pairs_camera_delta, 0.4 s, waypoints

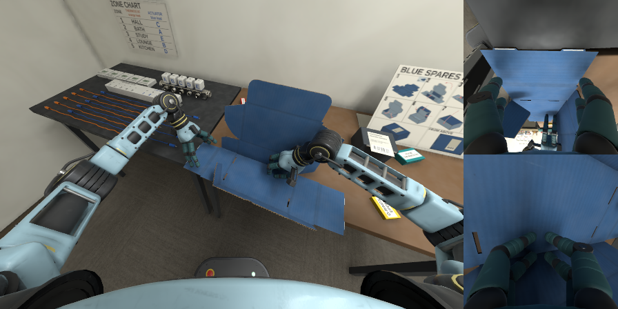R 162 59 589, -34 37 87, -88 -44 -16, 11, tips 19 -14 131, 19 14 131, -19 14 132, -19 -14 131. L -115 -10 626, 46 71 53, 42 -70 57, 112, tips 18 66 131, 19 -66 131, -19 -66 131, -19 66 131. Base. Head 0 52. Camera 1345, 0 -62 -79

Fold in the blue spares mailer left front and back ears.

R: position x=+1 y=+6 z=+7 rotation rx=+0.0 ry=+0.1 rz=-0.2 grip=+19 thumb thumb_x=+1 thumb_y=-19 thumb_z=+3 middle middle_x=+0 middle_y=+0 middle_z=+0 ring ring_x=+0 ring_y=+0 ring_z=+0 | L: position x=+53 y=-20 z=+21 rotation rx=+0.5 ry=-0.4 rz=+0.7 index index_x=+0 index_y=+0 index_z=+0 middle middle_x=+0 middle_y=+1 middle_z=+0 ring ring_x=+0 ring_y=+0 ring_z=+0 | base forward=+0 left=+0 turn_left=+0.0
